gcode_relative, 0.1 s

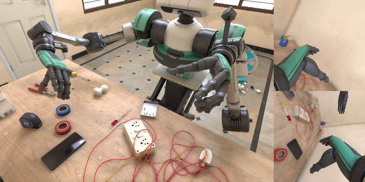R 633 -185 211, 60 21 -77, -22 97 9, 96, tips 15 -12 123, 21 106 124, 4 106 125, -13 107 122, -28 104 102. L 505 205 352, 79 -57 -21, -60 -80 -9, 96, tips 15 12 123, 21 -106 124, 4 -106 125, -13 -107 122, -28 -104 102. Camera 804 295 562, -62 -47 -63, -61 79 1

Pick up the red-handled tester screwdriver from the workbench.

T1 G91 G1 X-13.7 Y4.6 Z-4.6 A3.2 B4.0 C4.1 S96.0
